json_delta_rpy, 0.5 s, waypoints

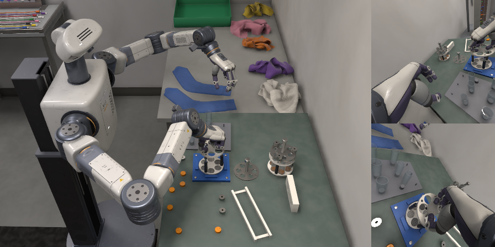R 512 -96 102, 2 -3 -100, 85 53 1, 17, tips 17 24 107, 17 68 108, 7 43 68, -10 41 60, -21 40 55. L 560 187 181, 0 -31 -95, -82 55 -17, 38, tips 14 -20 124, 24 -73 125, 6 -73 125, -10 -40 66, -22 -39 59. Camera 495 -1082 1069, -6 76 -65, 100 4 -4

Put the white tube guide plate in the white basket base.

{"right": {"position": {"x": -0.1, "y": -0.4, "z": -9.7}, "rotation": {"roll": 0.0, "pitch": -0.1, "yaw": 0.0}, "grip": 0.15, "thumb": {"thumb_x": -0.4, "thumb_y": 2.0, "thumb_z": -1.1}, "index": {"index_x": 0.4, "index_y": -2.9, "index_z": -1.0}, "middle": {"middle_x": 0.0, "middle_y": 0.0, "middle_z": 0.7}, "ring": {"ring_x": -0.1, "ring_y": -0.3, "ring_z": 0.1}, "little": {"little_x": 0.9, "little_y": 0.2, "little_z": 0.5}}, "left": {"position": {"x": -0.1, "y": -0.1, "z": 0.1}, "grip": 0.39, "thumb": {"thumb_x": 0.1, "thumb_y": -0.5, "thumb_z": 0.0}, "index": {"index_x": 0.0, "index_y": -0.1, "index_z": 0.0}, "middle": {"middle_x": 0.0, "middle_y": -0.1, "middle_z": 0.0}, "ring": {"ring_x": -0.1, "ring_y": 0.0, "ring_z": -0.4}, "little": {"little_x": 0.2, "little_y": 0.0, "little_z": 0.1}}}
